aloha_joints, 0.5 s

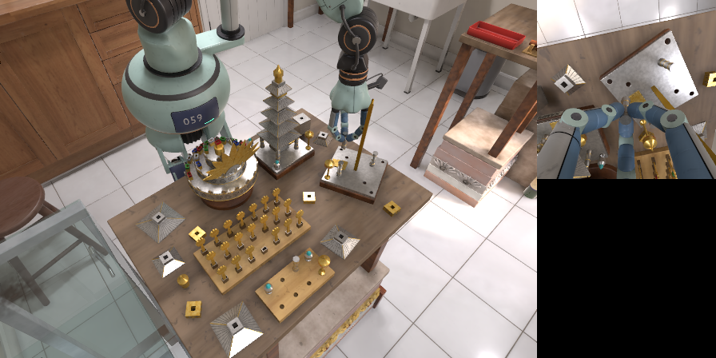R joints -33 32 105 -15 33 76, 417 262 102, 9 -2 -100, 85 -52 9, 6, tips 0 -12 146, 9 5 146, -9 5 146. Torso joints 272. Base. Camera 856 -201 655, -57 31 -76, 51 86 -3
[-0.572, 0.551, 1.837, -0.256, 0.584, 1.324, 0.04, 0.000, -0.012, 0.146, 0.009, 0.005, 0.146, -0.009, 0.005, 0.146, 0.272, 0.000, 0.000, 0.000]

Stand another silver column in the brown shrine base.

[-0.582, 0.604, 1.794, -0.265, 0.575, 1.342, 0.00, 0.000, -0.005, 0.142, -0.001, -0.001, 0.140, 0.000, -0.001, 0.141, 0.272, 0.000, 0.000, 0.000]
